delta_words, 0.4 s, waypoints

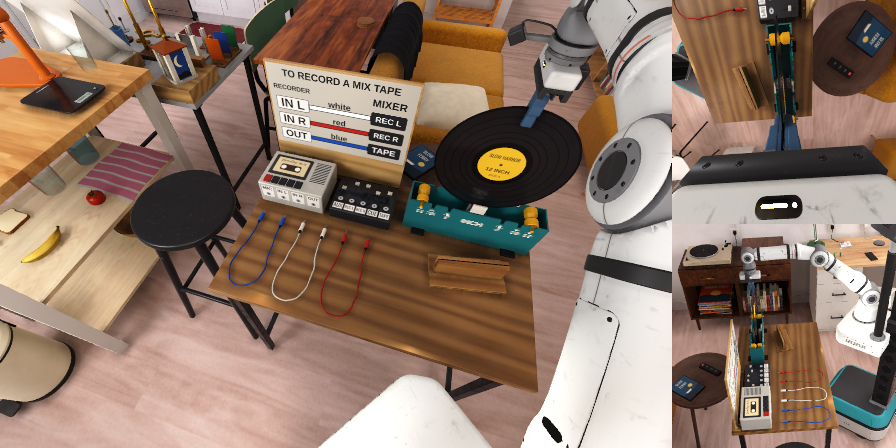R 387 383 531, 0 100 -1, 30 1 95, 2. Base. Head 55 55. Camera 779, 0 82 58, 100 0 0

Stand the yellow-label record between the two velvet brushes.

R down 43 near 2 close 1 B500500500
